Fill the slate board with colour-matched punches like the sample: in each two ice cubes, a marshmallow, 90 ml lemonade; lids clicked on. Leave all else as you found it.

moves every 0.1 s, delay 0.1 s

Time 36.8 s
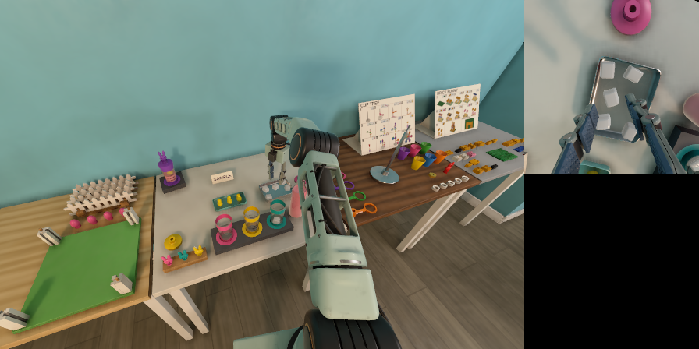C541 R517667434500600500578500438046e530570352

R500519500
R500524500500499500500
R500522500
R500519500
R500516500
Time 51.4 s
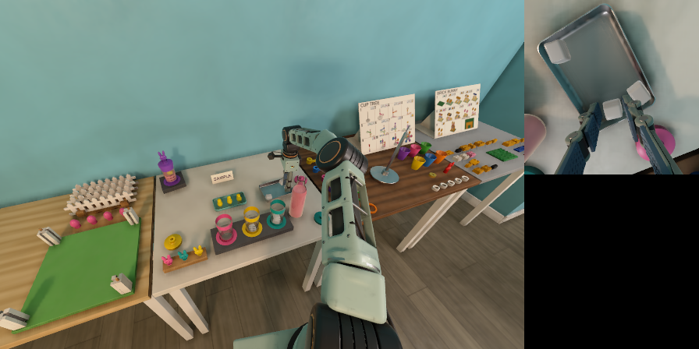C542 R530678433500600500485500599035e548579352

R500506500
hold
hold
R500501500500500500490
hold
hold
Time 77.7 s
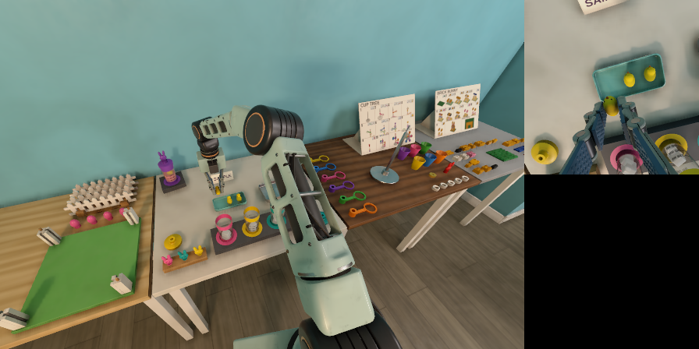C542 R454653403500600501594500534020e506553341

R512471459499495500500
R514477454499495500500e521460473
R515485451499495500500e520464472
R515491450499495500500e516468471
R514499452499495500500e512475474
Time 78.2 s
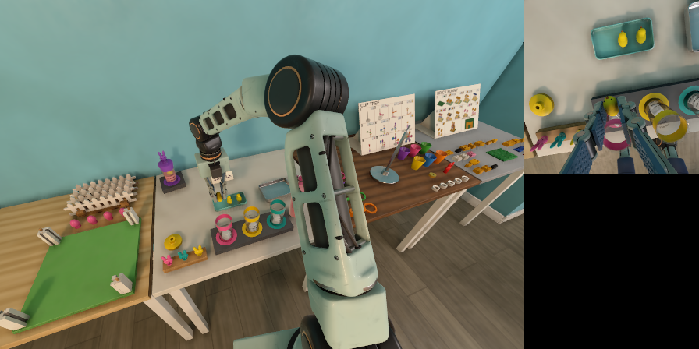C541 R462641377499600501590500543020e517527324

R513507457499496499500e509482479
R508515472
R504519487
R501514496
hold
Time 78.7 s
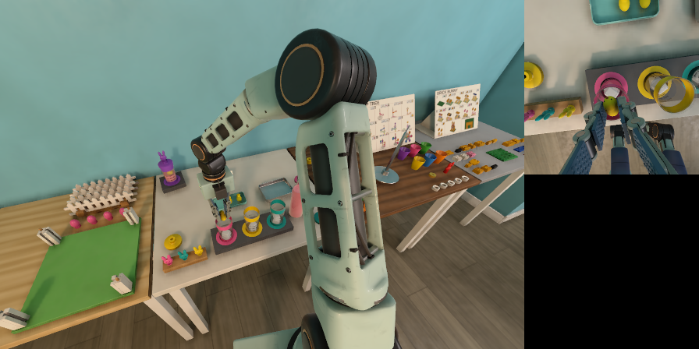C542 R467647364500600500588500547020e519522319

hold
hold
R500500501500500500513
hold
hold
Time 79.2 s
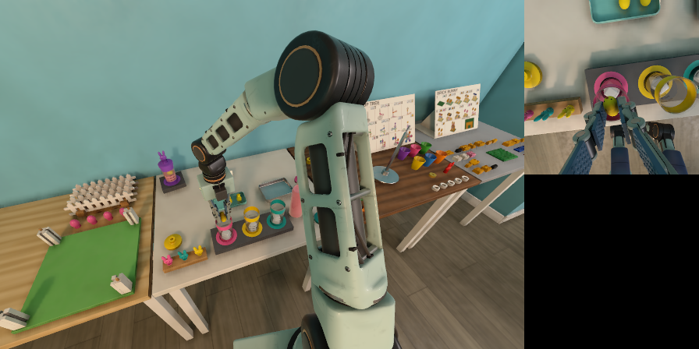C541 R466647364500600500588500547023e519523319

hold
hold
hold
hold
hold
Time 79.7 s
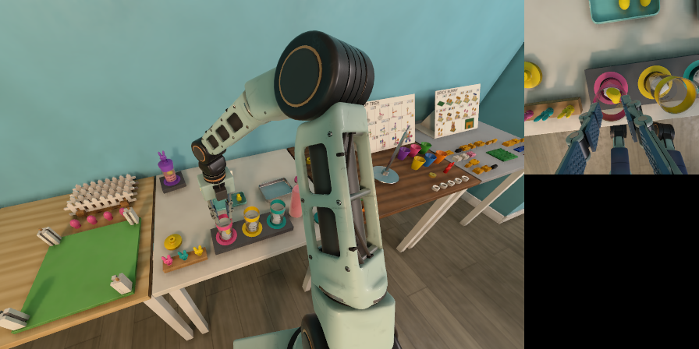C541 R466647364500600500588500547033e519523319

hold
R499494507
R499489516
R498492530500502500500
R497497542500503500500
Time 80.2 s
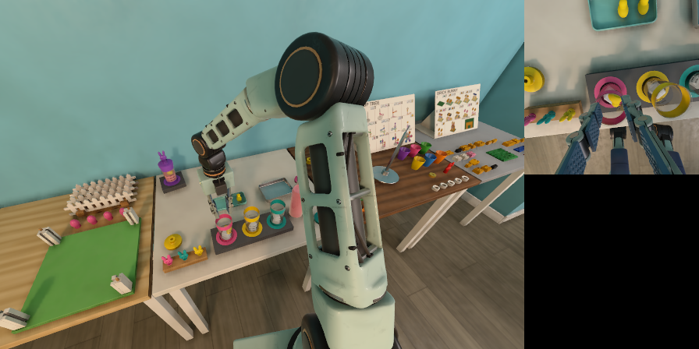C541 R466644369500600500589500546033e519523320

R496501549500503500500
R497501551500504500500
R497502551500504500500
R496505551501503500500
R497514546501503500500
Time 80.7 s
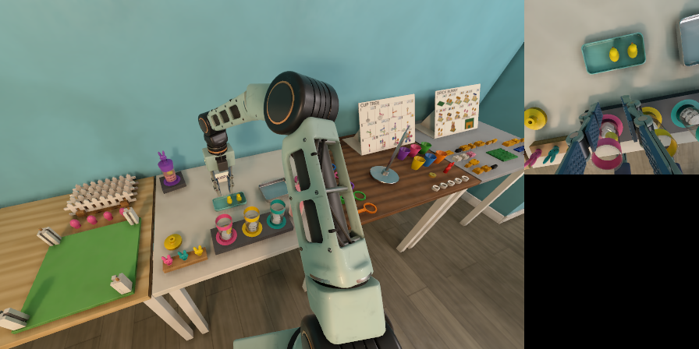C542 R464644398500600499592500540033e514541336

R497524541501503500500
R498535530501504500500
R498541517502503500500
R499535507502502501500
R499525502501502501500e501513506
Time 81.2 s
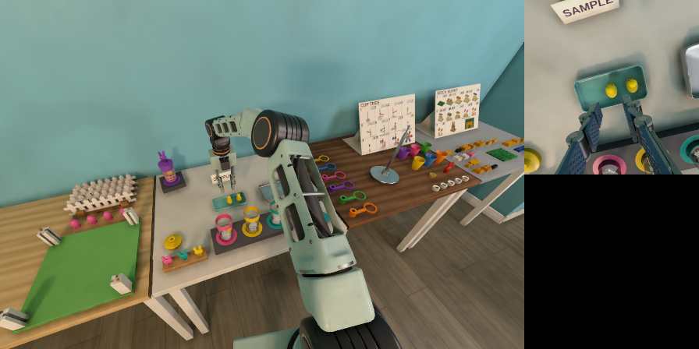C542 R463660411500600499594500535033e509557344

R500512500
R500503500
hold
R500500500
R500502500
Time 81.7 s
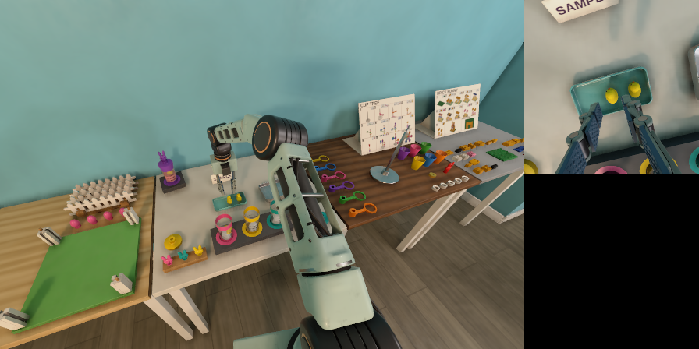C541 R463665411500600500594501533033e509560346

R500509500
R500518500
R500523500
R499523500
R499520500
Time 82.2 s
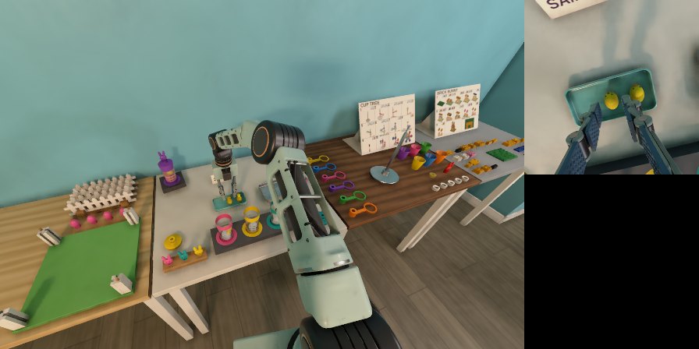C541 R463672411500600500594500533033e509564347

R500516500
R500509500
R500503499
hold
hold
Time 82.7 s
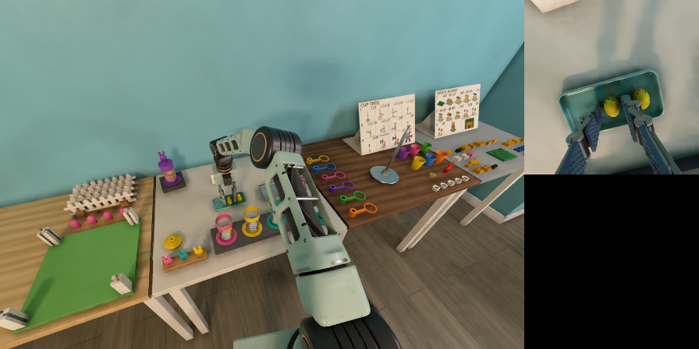C541 R462678411500600500594501533033e508568348

R500501500500501500487
hold
R500502500
hold
hold
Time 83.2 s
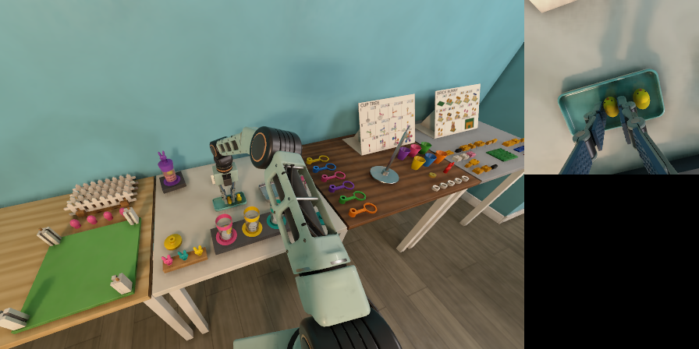C541 R462679411500600500595501533020e508568348

hold
R500489500
R500477500
R501465500
R502460498
R506458492
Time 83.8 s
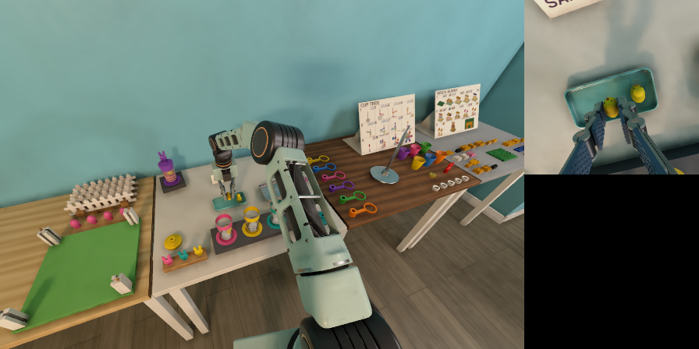C541 R463670411499600500595501533020e509562347

R510459486e515466487
R517463477e521461483
R522469470
R525475464
R528480461
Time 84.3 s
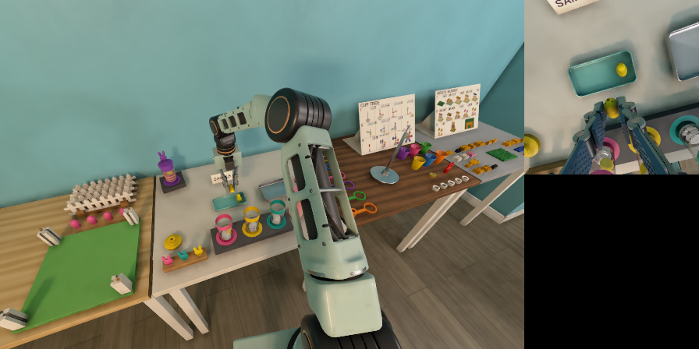C542 R470650402499600501594500533020e517543338

R530487460
R530492459
R529497459
R527500463
R518507474
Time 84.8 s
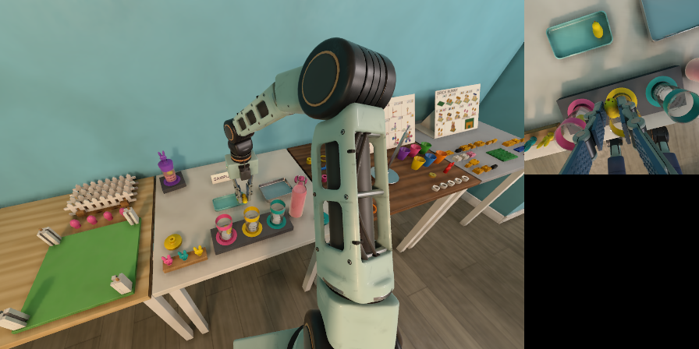C541 R485643380500600501594500533020e528524321

R510513486
R504510495
hold
R500500500
hold
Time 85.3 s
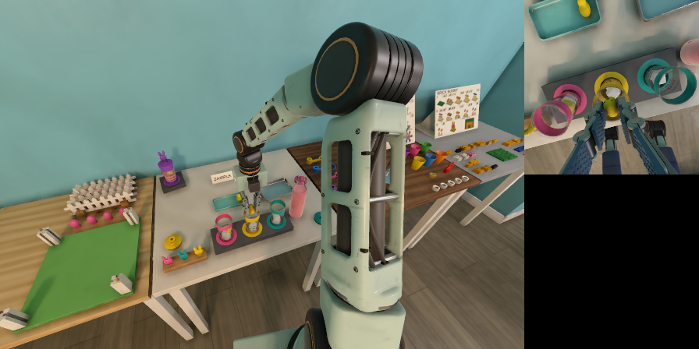C541 R491647372500600500594500533020e530521318

hold
hold
R500500500500500500513
hold
hold
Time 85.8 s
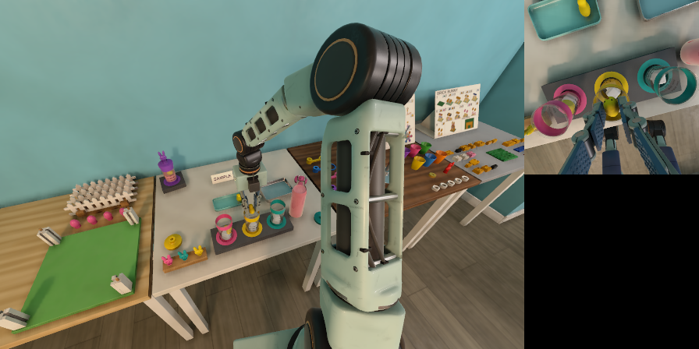C541 R491647373500600500594500533027e530521318

hold
hold
hold
hold
R498494506
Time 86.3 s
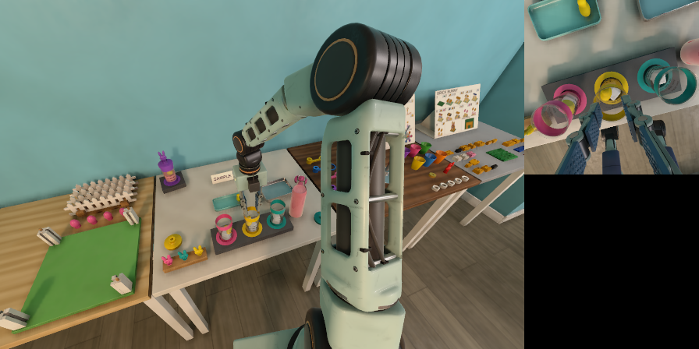C541 R491647373500600500594500533033e530521318

R494489514
R488491526
R484498536e495520524
R482501543e493526529
R481501545
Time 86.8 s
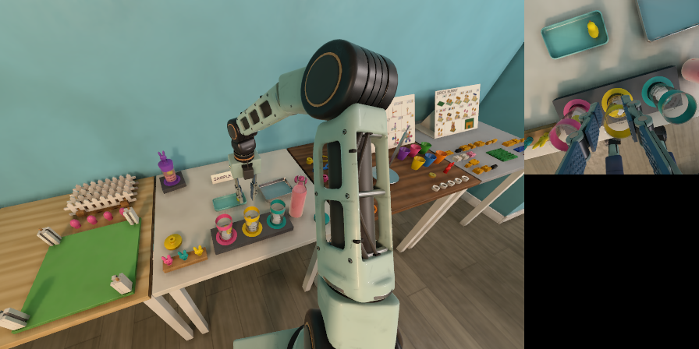C541 R485644385500600499594500533033e528526324

R480502546
R480506545501501500500
R482516541
R485526535
R490535524
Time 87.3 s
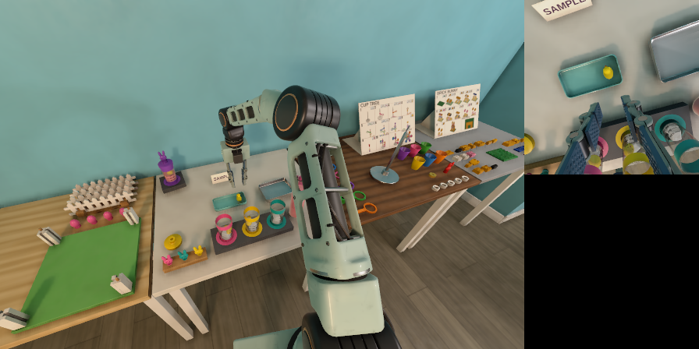C541 R475648409500600499595500532033e520544339

R494538513
R497533505
R499524502
R500512500
R500503500
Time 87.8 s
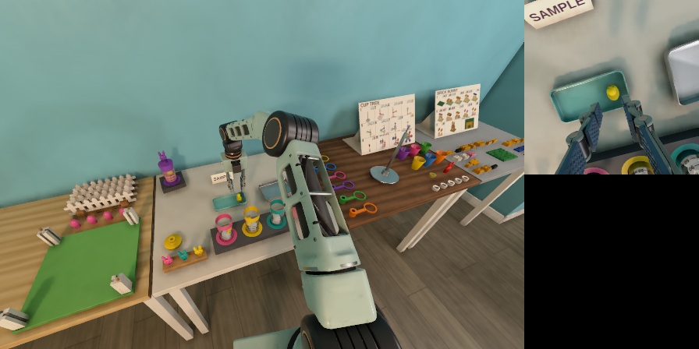C542 R473665414500600499595500532033e515558346

R500500500
hold
R500502500500500500497
R500509501
R500518502500499500500
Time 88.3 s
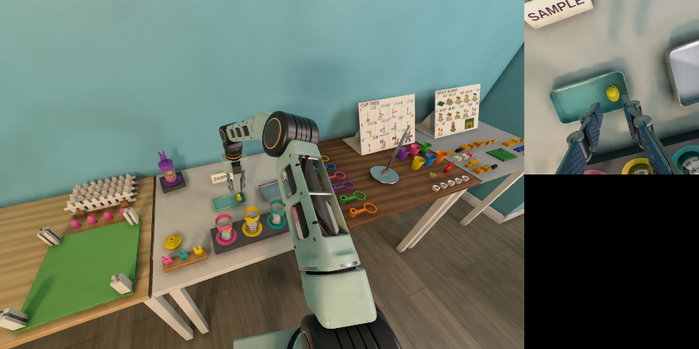C541 R473665414500600500595500532030e515558346

R500523502
R500522501
R500519500
R500516500
R500509500
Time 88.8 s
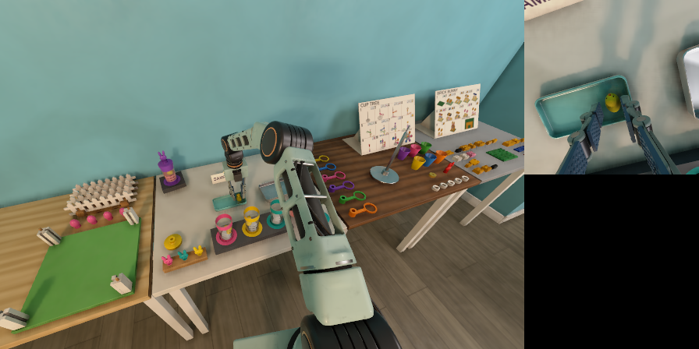C541 R473676414500600500595500533030e513565349

R499503500
Re503501501
R500500500
hold
hold
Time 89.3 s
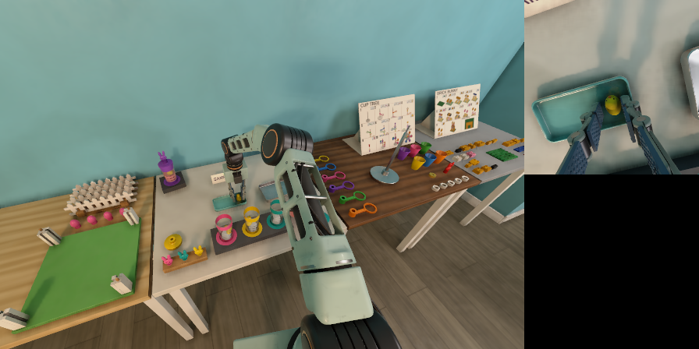C541 R472678415500600500595500533030e514567349

hold
R500501500500500500490
hold
R500502500
hold
hold
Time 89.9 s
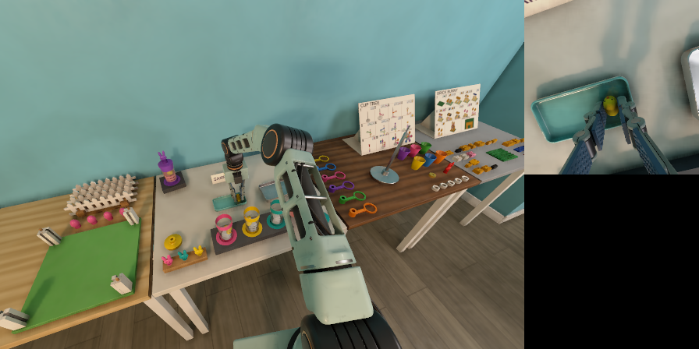C541 R473679415500600500595500533020e514567350

hold
R500489500
R500477500
R500466500
R502461499
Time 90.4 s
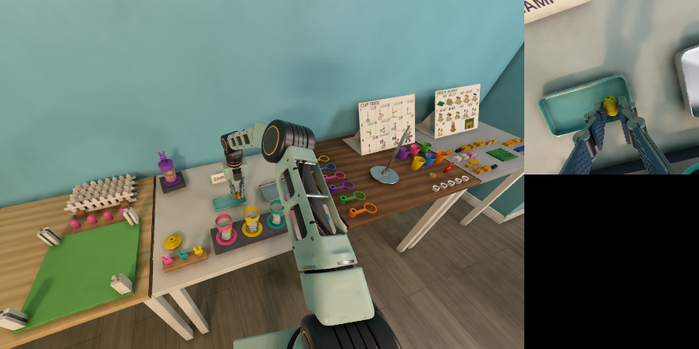C541 R473672415500600500594500533020e514564349

R506458496
R512458491
R519462485500502500500
R526467479499504500500
R532472475499504500500
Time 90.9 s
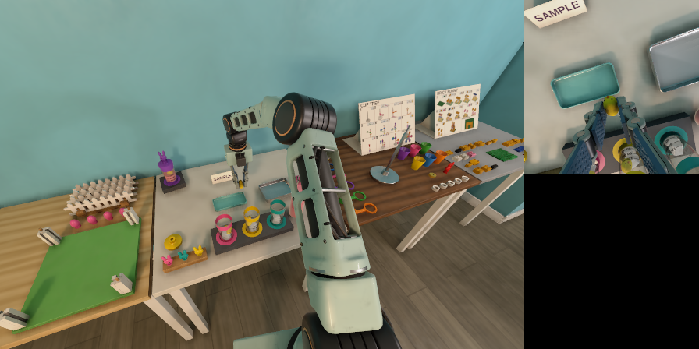C542 R479651409500600501595500531020e520548342

R535478473499504500500
R537483470499504500500e526469474
R539487469499504500500
R540492469499504500500
R539497469499504500500
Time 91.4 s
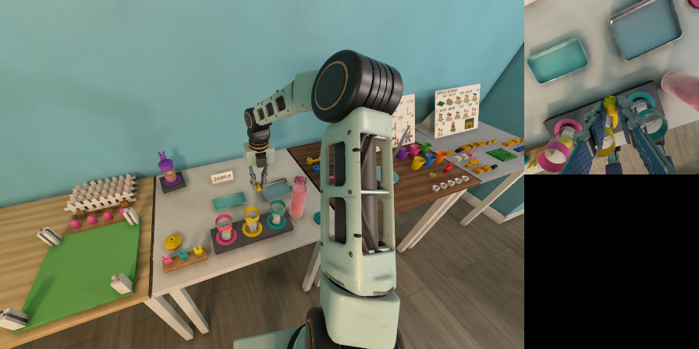C541 R499641394499600501597501524020e533529327

R537503471499504499500
R533508474499503499500
R522514483
R510517492
R503512498
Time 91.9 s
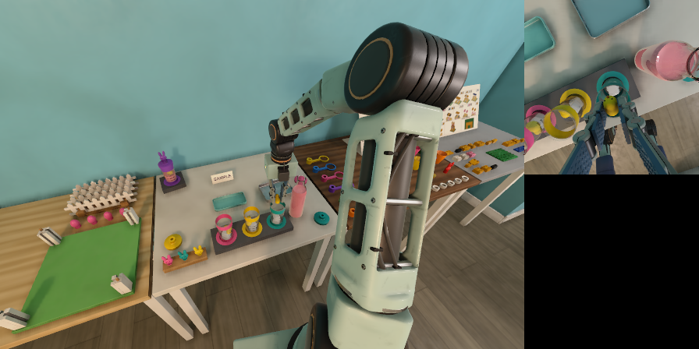C541 R515645381500600500598500519020e540521317

R500504500
hold
hold
R500500501500500500513
hold
R500500500
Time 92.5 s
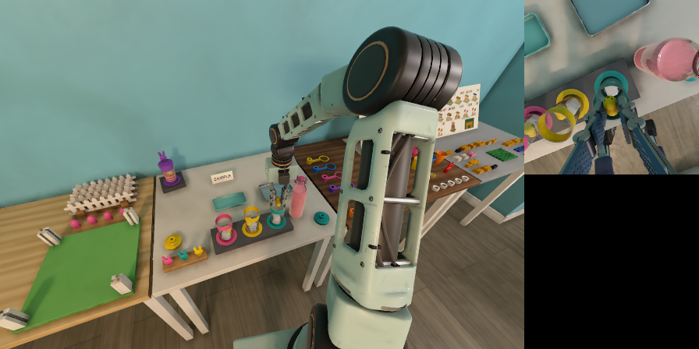C541 R515647381500600500598500519021e540522318

hold
hold
hold
hold
hold
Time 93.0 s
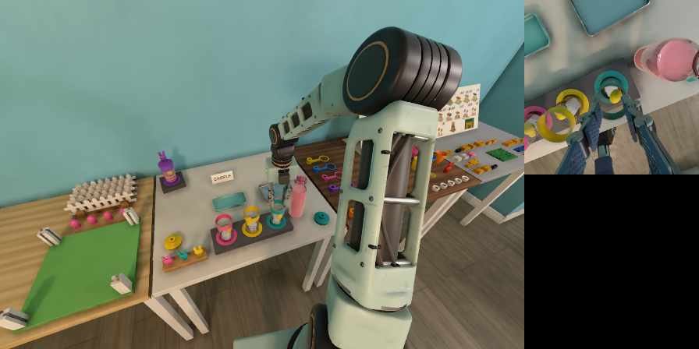C541 R515647381500600500598500519033e540522318

hold
R500495500503498503540
R500489499505495505540
R501483497508493508540
R500479497510491510540
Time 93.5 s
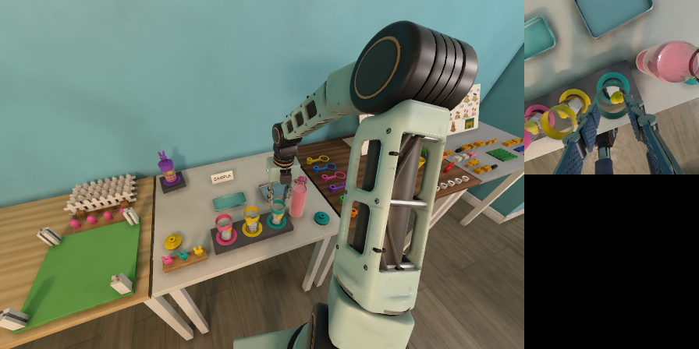C541 R515644381495600505597504524052e543518312

R501477497511490510531
R501476497512490510500
R502477497513490510500
R504478498513490509500
R507478498513490509500
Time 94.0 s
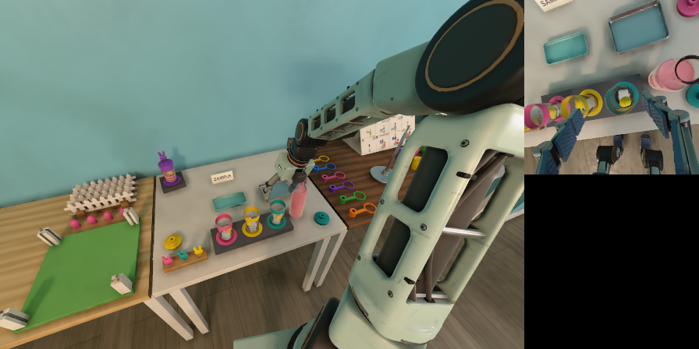C541 R516633379476595522590513541090e551513298

R511479499514490509500e537504471
R519481500514491509500e548511471
R529484501514491508500
R538492503515491508500
R544501505516492507500
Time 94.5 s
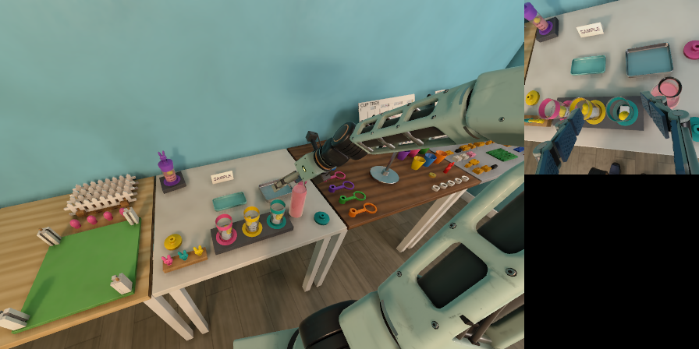C541 R523623379457582538579513560090e571515282

R545511507516493507500
R542518508516493506500
R536528508514494505500
R528536508511495504500
R516544509507498502500
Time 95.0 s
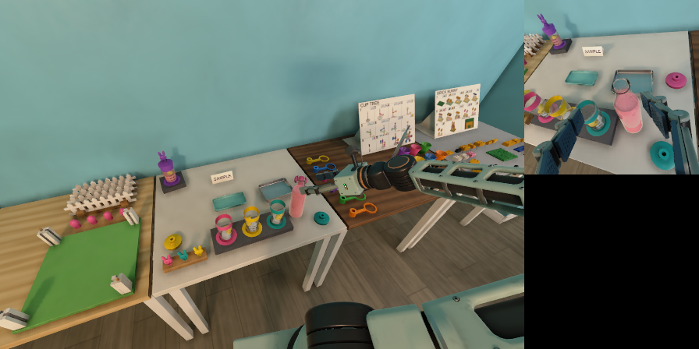C541 R545629382441562552568503573090e605545270

R506547508502500501500
R498540506
R496527504
R497514502
hold
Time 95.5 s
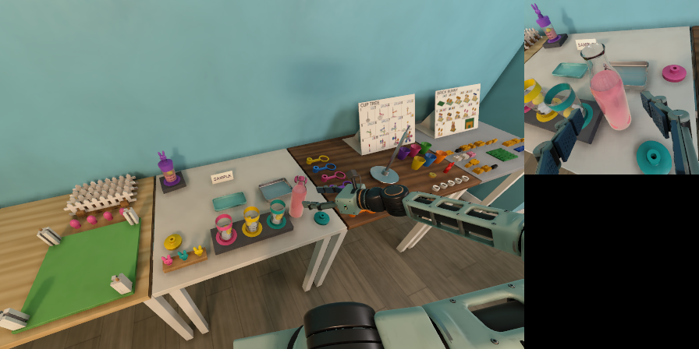C542 R549650386438556555566501575090e615567275

hold
hold
hold
R495506503
R489513507
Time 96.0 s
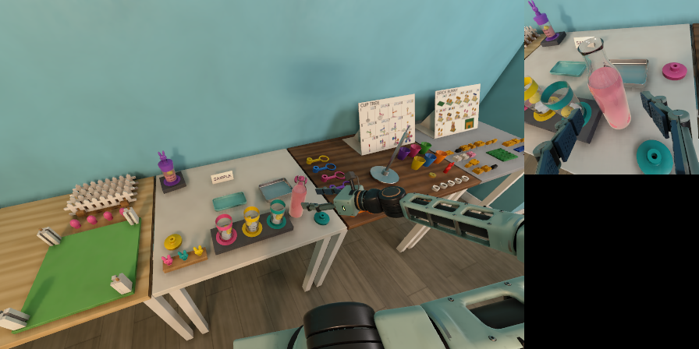C541 R549651386439557555567500574090e615567276

R486517510
R486517510
R487516510500500499500
R487516510
R489515510
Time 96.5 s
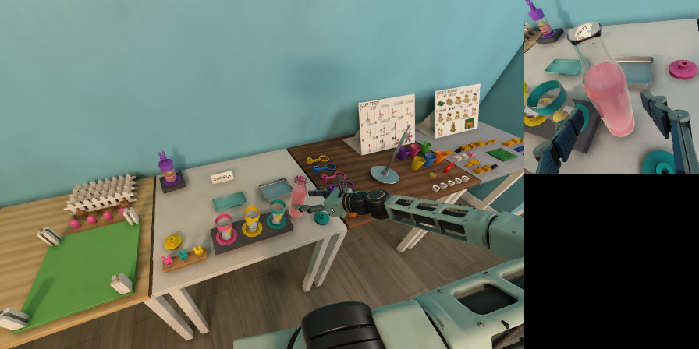C541 R542659391439557555567500575090e615573285

R492513508
R495507505
hold
hold
R500500500500500500460
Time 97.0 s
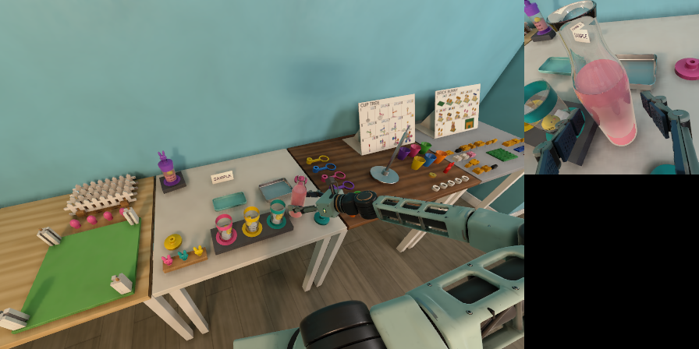C541 R538664395439557555567500575090e614576291

R500500500500500500460
R500500500500500500460
R500500500500500500466
hold
hold
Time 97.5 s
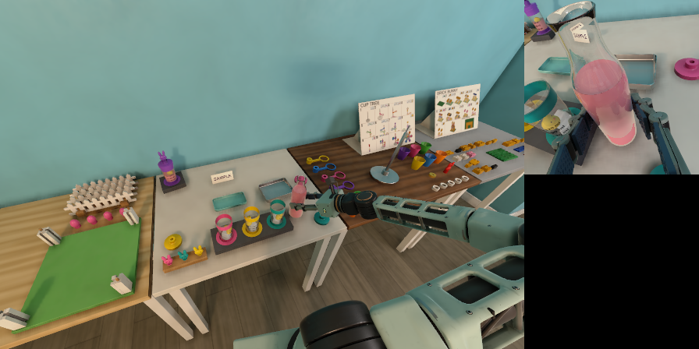C541 R538664395439557555567500574058e614576291

hold
hold
hold
hold
R499490499
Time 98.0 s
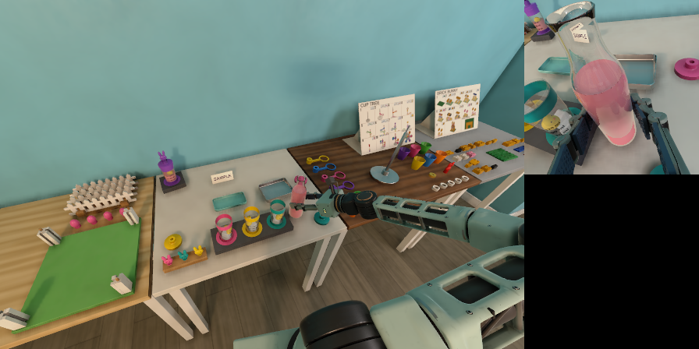C541 R538664395439557555567500574058e614576291

R499481497
R500473493498500497500
R501474487495500495500
R500480483492500491500
R500487481489500488500
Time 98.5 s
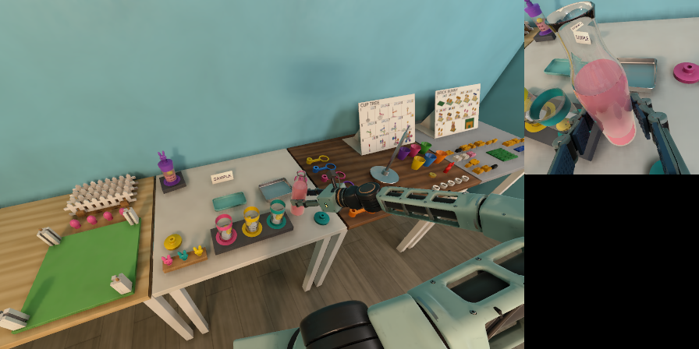C542 R538655391442562552567500574058e611562289

R500492481488500487500
R500494481488499487500
R500495479488499487500
R501496479488500487500
R500497479488500487500
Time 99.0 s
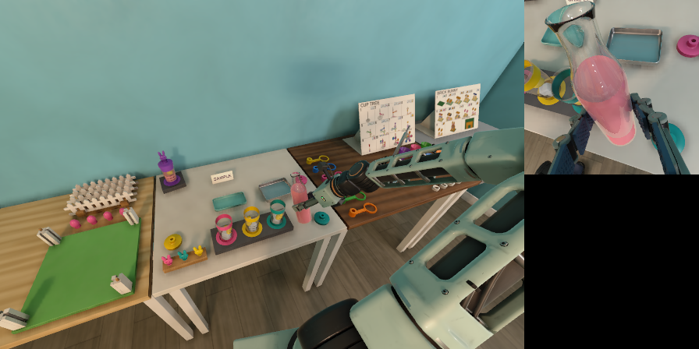C542 R538651380459584536567501575058e586531296

R500498479488500487500
R500498479488500486500
R500498479488500486500
R501499480488500487500
R501501480488500487500
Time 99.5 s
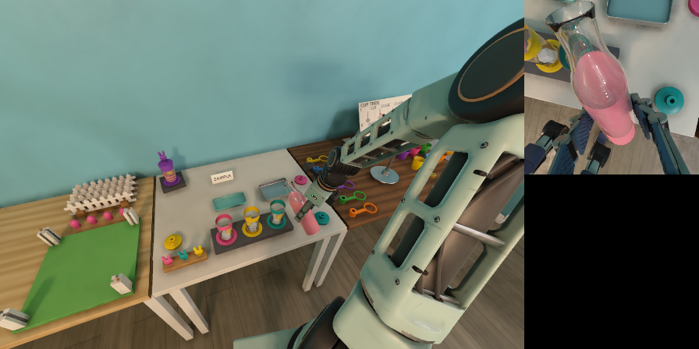C542 R538651369482597515567501574058e559517301

R501505482489500488500
R500508485490499489500
R500508490492499492500
R501506494495500494500
R501503497498500497500
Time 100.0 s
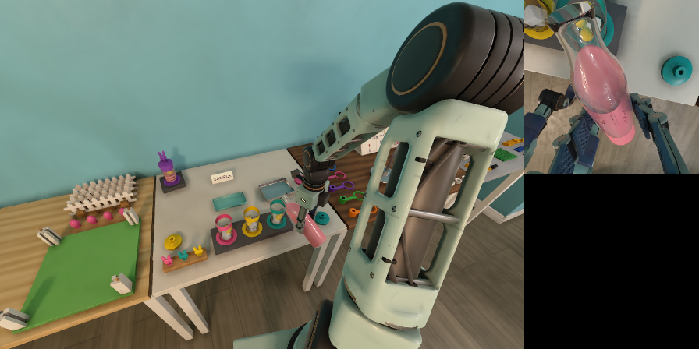C542 R539654360503600496567501574058e547517308

hold
R500498500500500500500
hold
R499498500
hold
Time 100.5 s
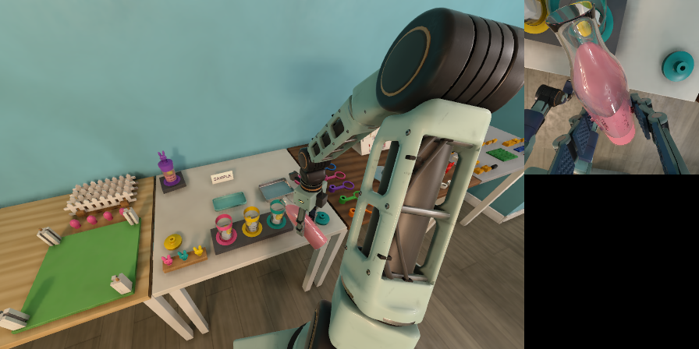C542 R539655360506600494567500574058e546517309

hold
hold
R501498498496500496500
R503496497492500491500
R502495499491500489500
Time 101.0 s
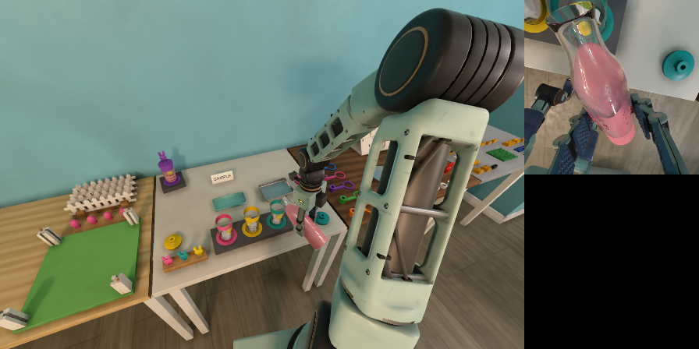C541 R539655359508599492567501574058e545518311

R502494498492500490500
R502492498493500492500
R501491499493500493500
R500491500494500493500
R500492500495500494500
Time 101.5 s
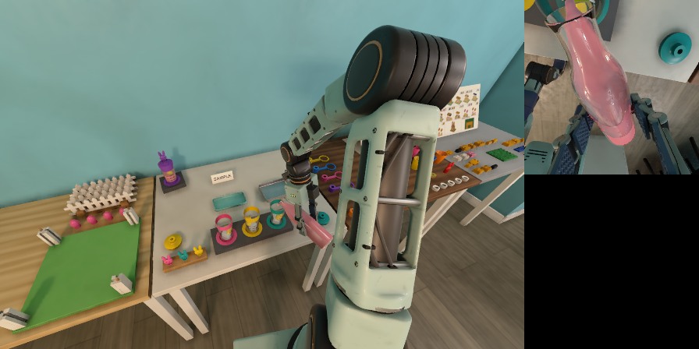C541 R540651359525594477567500574058e539521318

R500495499497500497500
R500497500
R500498500
R500497500499500499500
hold
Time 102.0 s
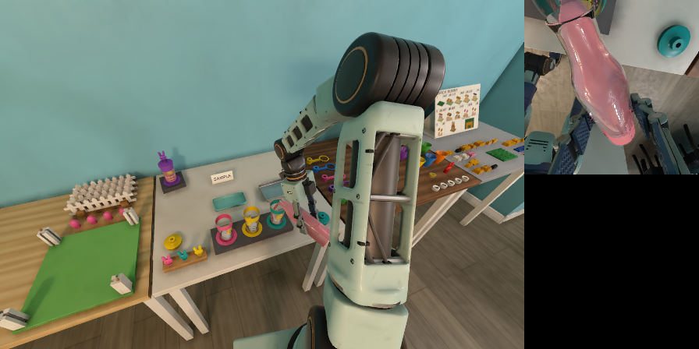C542 R540650358530591473567500574058e537523320

hold
R500498500
R500498500500500499500
R500498500499500499500
R499498500
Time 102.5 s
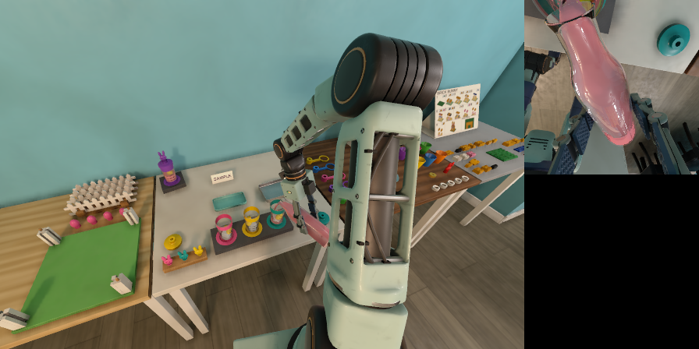C542 R540649358531591472567500574058e537523320

R499498500
R500498500500500499500
R500497500499500499500
hold
R499498500499500499500
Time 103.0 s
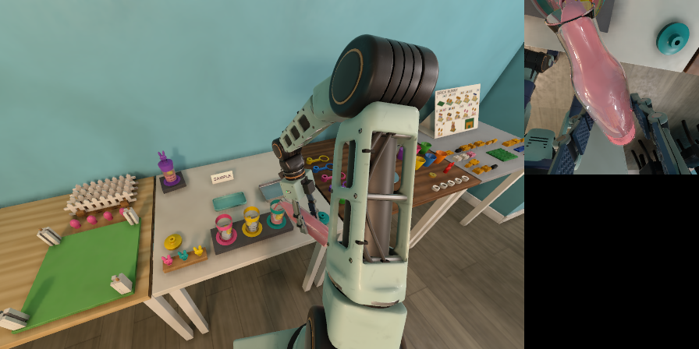C542 R540649359532590471567500574058e536524321

hold
R500498500
hold
R500497500500500499500
R499498500499500499500
